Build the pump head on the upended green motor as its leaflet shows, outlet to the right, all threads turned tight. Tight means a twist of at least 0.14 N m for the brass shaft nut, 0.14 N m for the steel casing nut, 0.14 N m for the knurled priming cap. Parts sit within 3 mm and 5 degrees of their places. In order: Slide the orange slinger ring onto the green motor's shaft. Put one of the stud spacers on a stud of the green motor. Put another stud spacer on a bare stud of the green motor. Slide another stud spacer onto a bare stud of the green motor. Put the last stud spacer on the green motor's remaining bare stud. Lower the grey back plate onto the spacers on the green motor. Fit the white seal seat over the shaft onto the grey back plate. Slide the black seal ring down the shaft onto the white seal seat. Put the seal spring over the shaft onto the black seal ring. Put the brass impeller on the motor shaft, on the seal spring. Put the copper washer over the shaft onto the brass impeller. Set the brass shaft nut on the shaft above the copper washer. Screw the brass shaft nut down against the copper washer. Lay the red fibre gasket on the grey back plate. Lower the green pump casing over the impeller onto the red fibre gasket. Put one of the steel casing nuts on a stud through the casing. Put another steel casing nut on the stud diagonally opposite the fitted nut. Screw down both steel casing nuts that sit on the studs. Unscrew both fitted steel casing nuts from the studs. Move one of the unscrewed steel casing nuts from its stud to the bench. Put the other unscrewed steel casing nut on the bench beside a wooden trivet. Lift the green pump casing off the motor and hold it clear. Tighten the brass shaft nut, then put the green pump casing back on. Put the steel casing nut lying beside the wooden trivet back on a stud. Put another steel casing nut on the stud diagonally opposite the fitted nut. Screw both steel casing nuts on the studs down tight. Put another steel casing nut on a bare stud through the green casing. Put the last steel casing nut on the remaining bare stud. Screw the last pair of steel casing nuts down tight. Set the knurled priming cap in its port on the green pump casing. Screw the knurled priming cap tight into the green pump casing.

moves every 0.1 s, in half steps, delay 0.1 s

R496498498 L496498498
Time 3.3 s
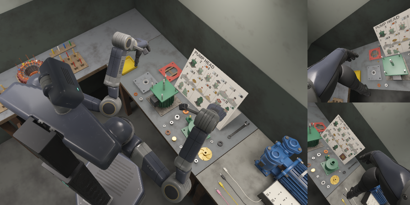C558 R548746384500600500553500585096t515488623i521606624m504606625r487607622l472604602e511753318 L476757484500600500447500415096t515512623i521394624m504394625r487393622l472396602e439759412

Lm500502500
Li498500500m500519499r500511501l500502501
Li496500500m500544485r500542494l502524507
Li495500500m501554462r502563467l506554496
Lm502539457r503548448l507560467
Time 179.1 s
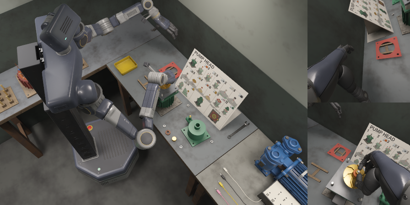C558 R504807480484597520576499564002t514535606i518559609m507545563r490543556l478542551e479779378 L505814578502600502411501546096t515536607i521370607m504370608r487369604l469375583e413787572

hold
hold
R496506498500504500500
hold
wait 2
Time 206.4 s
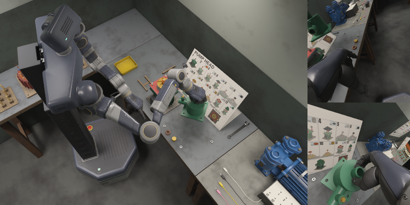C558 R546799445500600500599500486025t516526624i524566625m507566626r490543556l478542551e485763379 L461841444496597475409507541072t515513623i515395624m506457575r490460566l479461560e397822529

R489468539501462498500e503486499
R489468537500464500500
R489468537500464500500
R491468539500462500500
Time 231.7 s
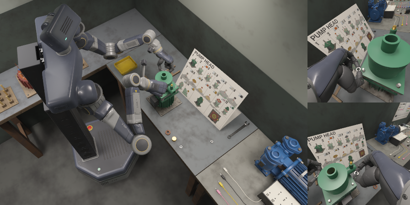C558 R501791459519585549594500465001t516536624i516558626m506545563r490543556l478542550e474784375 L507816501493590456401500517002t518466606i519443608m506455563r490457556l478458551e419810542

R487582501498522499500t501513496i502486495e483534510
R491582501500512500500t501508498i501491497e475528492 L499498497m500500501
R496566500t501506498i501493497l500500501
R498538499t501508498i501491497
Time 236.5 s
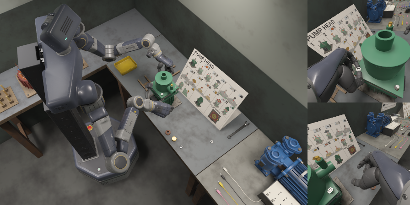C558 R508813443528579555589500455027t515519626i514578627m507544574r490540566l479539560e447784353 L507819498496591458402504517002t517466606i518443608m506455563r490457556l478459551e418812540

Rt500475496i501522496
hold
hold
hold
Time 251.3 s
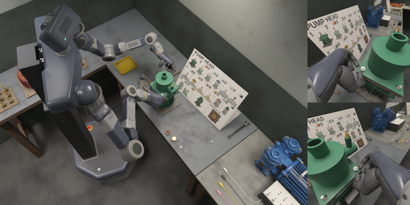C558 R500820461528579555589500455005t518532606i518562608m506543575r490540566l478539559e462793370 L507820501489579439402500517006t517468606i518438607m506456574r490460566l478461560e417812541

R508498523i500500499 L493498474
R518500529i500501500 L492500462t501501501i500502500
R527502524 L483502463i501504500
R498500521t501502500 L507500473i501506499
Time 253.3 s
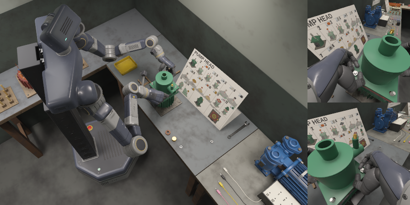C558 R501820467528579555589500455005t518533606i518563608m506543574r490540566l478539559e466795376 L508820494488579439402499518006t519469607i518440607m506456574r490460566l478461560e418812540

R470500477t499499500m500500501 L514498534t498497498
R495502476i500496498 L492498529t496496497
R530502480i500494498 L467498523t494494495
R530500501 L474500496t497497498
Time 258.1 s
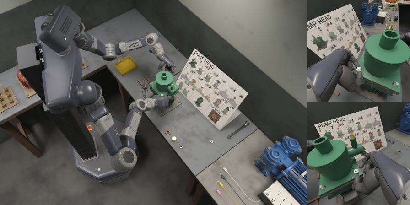C558 R501820463504570572600500494012t517528607i518566607m506543574r490540566l478539559e456776353 L507820498485582445404500527003t518466607i518441608m506456574r490460566l478461560e419811541

Rt501505498 L500500500498540499500t503479485i505522484
Rt501505499i500498500m500500499r500501498l500500499 L500498500498536499500t502482489i504519488m500500497r500500497l501500497
R500500504500500500500t501507498i500497499 L498498499500532500500t501486492i503515491m500500497r500500497
R500502504500506500500t502507498m500501499l500500499 L497498501500530500500t499490494i502511494m500500497r500500497l501500497
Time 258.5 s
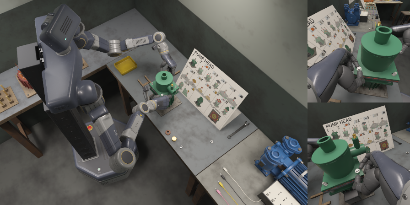C558 R501820464499567574600500502009t516529606i518562606m506543571r490541563l479539557e455772351 L507820498470582451415500552002t519466606i518442608m507456571r490460563l479461557e427805543

R500502504500518500500t502507498i500497499e495538513 L498500499500530500500t500488492i503514492m500500497r500500497
R500500504500526500500m500500499r500500499 L498500499500530500500t500485490i503516490m500500497r500500497l500500498
R502500505500528500500t502507498i501497499 L498500499500530500500t501482488i504518488m500500497r500499497l500500498
R502500505498528499500i501496498m500500499l500501499 L496498500500522500500t501480486i504520486m500500497l500499498
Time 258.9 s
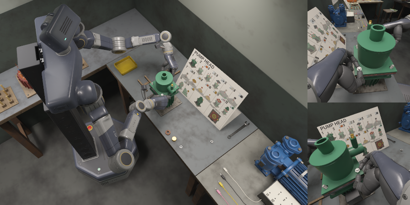C558 R500820463508567574599500489007t516531605i518561606m506544570r490541562l479539556e453778352 L507820498460582459428500570002t519466606i519442608m507456567r491460559l479461554e435798543

R502500505498528499500t503507497i501495497 L496498500t501478485i504522484m500500497
R503502508501528498500t503508497i501494497m500500499 Lt502477483i506523482m500499498r499499499l500499499
R503502508501530498500r499500499 L496498500500502500500m500499498l500499499
R506502507498532499500t504508497i501493497m500500499l500500499e501558550 Lr499499499
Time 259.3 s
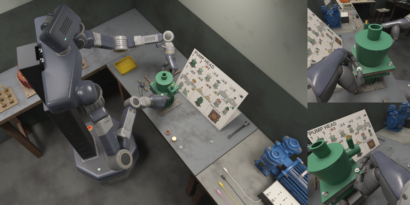C558 R500820463523567571595500470005t515532605i518562606m507544569r490541562l479540556e449791358 L507820498458582461433500574002t519465606i518442608m507455563r490459557l479460552e438795543

R506500507498532499500t504509497e506554554
R506500507501532498500i501492496r500501499
R506502507501532498500t505509497m500500499 Li506523482r500498499l500499499
R506502507498524499500t505509497i502491495
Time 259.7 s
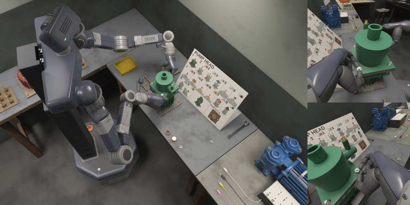C558 R500820463540567563585500447003t514534603i518561606m507544568r490541560l478540555e448805371 L507820498457582462433500575002t518465606i518442608m507455562r490458556l478459551e438795543

Rt505509497
Rt505509497i502491495r500500499
Rt505510497i502490495l501500499
R509500504m500500499 Lt502477485i505523483
Rt502505499i501495498 Lt501489494i503512493
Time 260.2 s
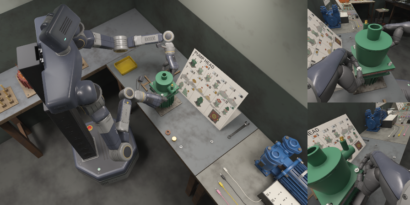C558 R500820463542568561582500443003t514535603i519561606m507544567r490541559l479540554e448807374 L507820498457582462433500575002t518465606i518442608m507455562r490457556l478458551e438795543

Rt500499500i499500500m500500501r500500501l500500501 Lt500501500i500501500
Rt500498500i500502500m500500501 Lt500502500i499499500
Rt500498500 Lt500503500i497497499
Lt500504500i499496500
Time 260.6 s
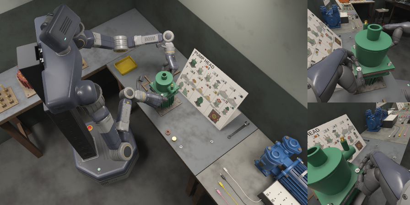C558 R501820464542567561582500443004t512534602i518562606m507544568r490541560l478540555e448807374 L506820498457582462434500575004t519467607i519440608m507455562r490457556l478458551e438795543

Lt500504500i499495500m500501503r500502502l500501502
Rt503499502 Lt499503500i499496500m500502507r500501504l500501503
Lt499501500m500501508r500502507l501502506
Rt503498503 Lm500500506l501501504
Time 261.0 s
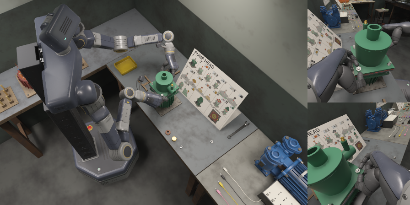C558 R501820464542567561582500443005t512533602i519563606m507544568r490541560l478540555e448807374 L506820498457582462434500575010t518471606i518435608m507457567r490458559l478459553e438795543

Lm500500505r500500504l500500503
Rt504498503 L499500502500490500500r500500502l500500502
L499500502500474500500r500500502e469524513
L498500504500464500500
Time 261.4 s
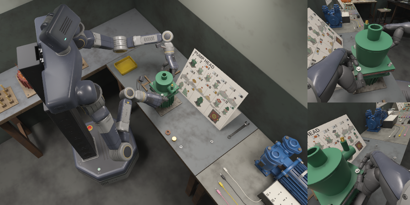C558 R501820464542567561582500443006t515532603i519563606m507544568r490541560l478540555e448807374 L507820498459582460430500571010t518471606i518434608m507457574r490459564l478460558e437796543

L495500502500462500500i500501500r500500502l501500501
R497500501500492500500t499499501 L493500501500462500500r500501501
R498500499500478500500t498499501 L496500500500464500500l500501501
R501500498500470500500t497499501 L496500500500464500500l500501501
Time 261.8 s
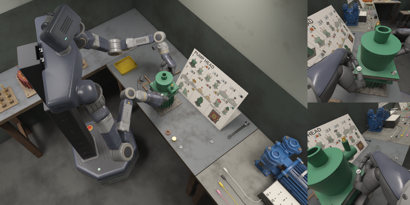C558 R502820464537567564586500450007t517532604i519563606m507544568r490541560l478540555e449804370 L507820498474582449411500545010t518471606i518435608m507457574r490460566l479460559e425806544

R501500498500468500500e510444444 L496500500500462500500
R499502497500466500500t496500500 L496500500500462500500
R499502497500466500500 L496500500500464500500i499499500
R501502498500468500500t496500499e514434456 L496500500500464500500
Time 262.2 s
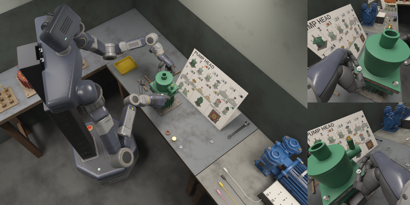C558 R501820465522567571595500470006t516532604i519563606m507544568r490541560l478540555e450794361 L507820498488582444402500522010t518471606i518435608m507457574r490460566l479461560e419811542

R502502496500468500500t495499500 L497500501500462500500
R502502496500466500500 L497500501500462500500
R503502499500466500500t498498502i499501501m500500503r500499502l500499502 L496500500500464500500
R503502499500476500500t503501503i500497502m500500507r500499506l501499505 L496500498500464500500
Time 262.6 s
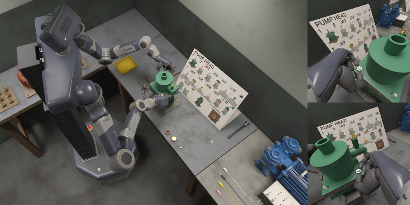C558 R501820464504567574600500494006t514532603i518563606m507544568r490541561l478540555e453779353 L507820498504582443400500493010t518471606i517435608m507457574r490460566l479461560e411816537

R503502499500488500500 L496500498500462500500
Rt502503502i500496501 L496500498500472500500
Rt500503501i500495500
Rt500498500i500495500
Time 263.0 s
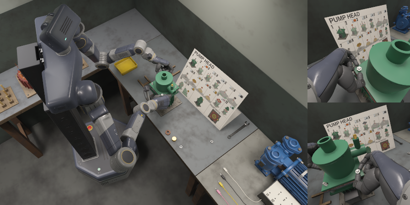C558 R501820464497567574600500503003t517533606i518560608m507544574r490540566l479539560e456771351 L507820498517582445404500471010t518471606i517435608m507457574r490460566l479461560e407819532

Rt500499500i500499500 Li500501500
Rt501510495i502491494m500500498r500500498l500500498 Lt500495500i501505500
Rt503521488i504483488m500500497r500500497
R497500503t503526483i505478483m500500497r500500497l501500497 Li501505500
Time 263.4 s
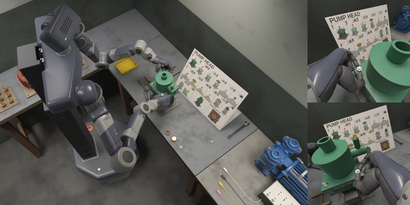C558 R501820464498567574600500503002t518534606i519558607m507544573r490540565l479539559e456771351 L507820498517582445404500471006t518469606i518438608m507457574r490460566l479461560e407819532

Rm500500497r500500497 Li500505500
Rt504526482i506476482m500500497r500500497l501500497 Li500505500
Rm500500497r500500497 Lt500498498i501505497
Rm500500497r500500497l500500498 Lt502487492i503513491m500500497r500499498l500499498
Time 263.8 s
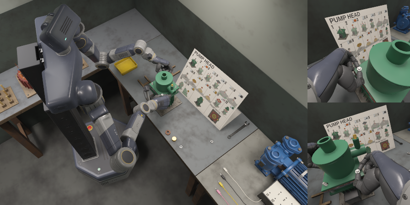C558 R501820464498567574600500503002t518534606i518558608m507544569r490540561l479539555e456771351 L507820498517582445404500471002t518467607i518442608m507457574r490460566l479461560e407819532

Ri506476481m500500497r500501497l500500498 Lt503478486i505521484r500500497l501500497
R497502503500508500500 Lt503477485i505522483m500500497r500500497l501499497
R497502503500518500500m500500497r500501498l500501498 Lt504475484i506524482m500500497r500500497l501499497
R496502505498526499500e484562517 L497498501500510500500t503475483m500500497r500500497
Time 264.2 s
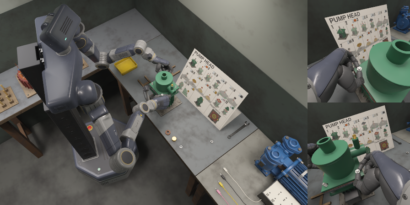C558 R501820464500567574600500499002t518535606i518558608m507544566r490541558l479539553e455773351 L507820498517582445404500471001t518465606i519442608m507457570r490460563l479460556e407819532

R496502505498528499500 L500500500500526500500t503479487i505522485m500500497r500500497l500500498
R496502505500528500500m500501499r499501499l500501499 L500500500500536500500t502480487i505521485m500500497r500500497l500500498
R498502506502528501500 L500500500499538502500t501482489i504519488m500500497l500500498
R498502506500528500500e494558536 L500500500500536500500t501479486i505521485m500500497r500499497l500499498
